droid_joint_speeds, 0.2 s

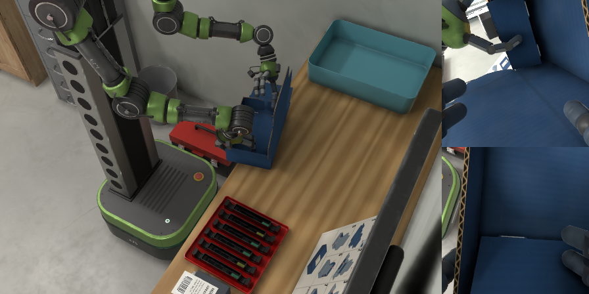R joints -22 13 72 13 -113 -6, 457 -2 50, 9 33 -94, 90 38 22, 80, tips 0 -49 145, 12 48 147, -12 48 146. L joints 27 -8 90 42 -68 -121, 469 191 121, 38 -89 -25, 34 39 -86, 85, tips 0 52 146, 12 -50 147, -12 -50 147. Torso joints 760. Base. Camera 1010 -933 1522, -33 49 -80, 86 50 -5

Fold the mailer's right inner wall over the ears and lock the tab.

[0.09, 0.10, -0.21, 0.07, -0.04, -0.24, 0.39, 0.000, 0.000, 0.000, 0.000, 0.000, 0.000, 0.000, 0.000, 0.000, 0.00, 0.00, 0.00, 0.00, 0.00, 0.00, 0.17, 0.000, 0.000, 0.000, 0.000, 0.000, 0.000, 0.000, 0.000, 0.000, 0.000, 0.000, 0.000, 0.00]
